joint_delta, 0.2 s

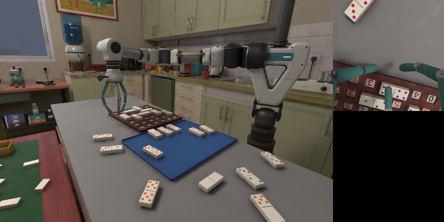R joints 81 79 -67 68 -96 97 -74, 505 -617 74, 0 1 -100, -47 -88 -1, 48, tips 0 -30 200, 26 15 199, -26 15 200. Torso joints 277. Base. Camera 1035 11 330, -80 -52 -30, -55 84 2

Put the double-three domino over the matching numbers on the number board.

R534390497409456511572499t500500499i501500500m499501500 B500500500
